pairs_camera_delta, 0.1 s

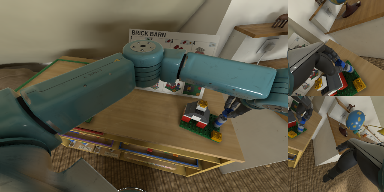R 455 183 182, 0 66 75, 53 -64 56, 96, tips 15 -12 123, 21 106 124, 4 106 125. L 319 55 407, 0 66 75, -45 67 -59, 23, tips 15 -27 124, 24 -66 126, 6 -65 125. Base. Head 32 49. Camera 456, 0 -66 -76

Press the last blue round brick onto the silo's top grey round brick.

R: position x=+0 y=+0 z=+0 thumb thumb_x=+0 thumb_y=+0 thumb_z=+0 | L: position x=+0 y=+9 z=+10 rotation rx=+0.0 ry=+0.2 rz=-0.1 grip=-15 thumb thumb_x=+3 thumb_y=-29 thumb_z=-11 index index_x=-2 index_y=+16 index_z=-5 middle middle_x=+0 middle_y=+14 middle_z=-6
